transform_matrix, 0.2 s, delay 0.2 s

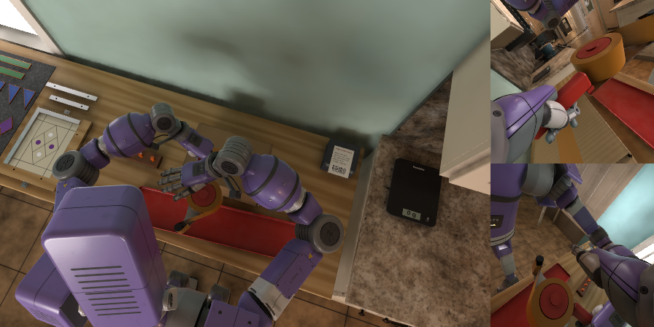R 358 10 338, 0 0 -100, -34 94 0, 28, tips 55 104 75, 26 140 101, 5 153 102, -18 145 97. L 485 66 187, -1 -4 -100, 9 100 -4, 0, tips 39 -74 94, 20 -43 112, 5 -33 73, -8 -24 76. Base. Camera 159 -184 1219, 33 10 -94, 31 -95 1
right matrix: -0.940 -0.341 0.003 0.358 -0.341 0.940 0.003 0.010 -0.004 0.001 -1.000 0.338; gripper: 0.028; thumb: 0.055 0.104 0.075; index: 0.026 0.140 0.101; middle: 0.005 0.153 0.102; ring: -0.018 0.145 0.097
left matrix: -0.996 0.087 -0.011 0.485 0.088 0.995 -0.039 0.066 0.007 -0.040 -0.999 0.187; gripper: 0.000; thumb: 0.039 -0.074 0.094; index: 0.020 -0.043 0.112; middle: 0.005 -0.033 0.073; ring: -0.008 -0.024 0.076
base: 0.000 0.000 0.000

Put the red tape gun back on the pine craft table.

right matrix: -0.941 -0.339 0.003 0.358 -0.339 0.941 0.003 0.010 -0.004 0.002 -1.000 0.338; index: 0.027 0.143 0.097
left matrix: -0.996 0.086 -0.030 0.482 0.087 0.996 -0.036 0.067 0.026 -0.038 -0.999 0.188; thumb: 0.042 -0.093 0.068; index: 0.020 -0.036 0.108; middle: 0.005 -0.033 0.069; ring: -0.008 -0.022 0.073
